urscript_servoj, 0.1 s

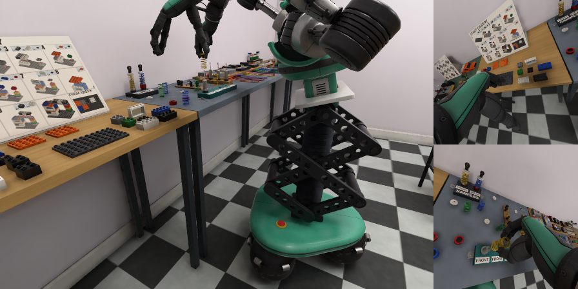R joints 140 12 -102 104 93 -102 125, 465 10 979, 0 0 -100, 76 -65 0, 21, tips 15 29 124, 24 64 125, 7 65 125, -10 42 58, -22 41 53. L joints 120 114 -68 130 92 -89 27, 361 432 1021, -1 -1 -100, -98 -19 1, 96, tips 15 12 123, 21 -106 124, 4 -106 125, -13 -107 122, -28 -104 102. Torso joints 147. Base. Camera 90 1010 1042, 28 -87 -41, -95 -30 -3
servoj([2.4498, 0.2180, -1.7747, 1.8209, 1.6281, -1.7726, 2.1856]) # right
rq_move(199) # right
set_thumb([0.015, 0.029, 0.124]) # right
set_index([0.024, 0.064, 0.125]) # right
set_middle([0.007, 0.065, 0.125]) # right
set_ring([-0.010, 0.042, 0.058]) # right
set_little([-0.022, 0.041, 0.053]) # right
servoj([2.0903, 1.9847, -1.1813, 2.2693, 1.6112, -1.5546, 0.4749]) # left
rq_move(0) # left
set_thumb([0.015, 0.012, 0.123]) # left
set_index([0.021, -0.106, 0.124]) # left
set_middle([0.004, -0.106, 0.125]) # left
set_ring([-0.013, -0.107, 0.122]) # left
set_little([-0.028, -0.104, 0.102]) # left
set_torso([0.147])
set_base([0.000, 0.000, 0.0000])

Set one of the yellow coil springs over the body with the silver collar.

servoj([2.4457, 0.2166, -1.7766, 1.8253, 1.6257, -1.7703, 2.1920]) # right
rq_move(238) # right
set_thumb([0.015, 0.034, 0.123]) # right
set_index([0.023, 0.062, 0.125]) # right
set_middle([0.006, 0.063, 0.124]) # right
set_little([-0.021, 0.041, 0.053]) # right
set_base([0.000, 0.000, -0.0001])
